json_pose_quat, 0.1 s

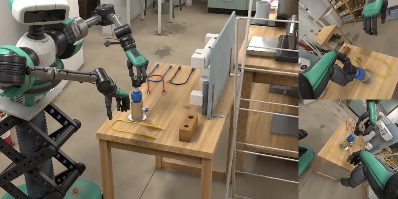R 437 -70 918, 1 -1 -100, 12 99 -1, 59, tips 15 10 124, 21 84 125, 4 84 125, -12 85 122, -27 84 111. L 438 170 955, 0 0 -100, -86 50 0, 33, tips 15 -24 124, 25 -71 125, 6 -72 125, -10 -42 56, -22 -42 51. Base. Camera 1074 -1441 1760, -30 83 -46, 94 33 -2
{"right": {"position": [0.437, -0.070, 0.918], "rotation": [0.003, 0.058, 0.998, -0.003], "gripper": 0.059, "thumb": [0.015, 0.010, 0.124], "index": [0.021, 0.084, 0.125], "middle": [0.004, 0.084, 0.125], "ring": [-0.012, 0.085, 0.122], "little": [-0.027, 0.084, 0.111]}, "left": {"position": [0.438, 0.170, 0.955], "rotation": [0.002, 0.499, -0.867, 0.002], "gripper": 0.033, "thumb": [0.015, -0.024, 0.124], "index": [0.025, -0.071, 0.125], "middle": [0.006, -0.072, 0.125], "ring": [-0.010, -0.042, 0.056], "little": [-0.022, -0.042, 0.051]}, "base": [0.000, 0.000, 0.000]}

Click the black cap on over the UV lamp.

{"right": {"ring": [-0.012, 0.086, 0.122], "little": [-0.028, 0.088, 0.110]}, "left": {"position": [0.436, 0.170, 0.951], "gripper": 0.018, "thumb": [0.020, -0.063, 0.108], "index": [0.021, -0.049, 0.118], "middle": [0.005, -0.052, 0.117], "ring": [-0.010, -0.042, 0.057], "little": [-0.021, -0.041, 0.052]}}
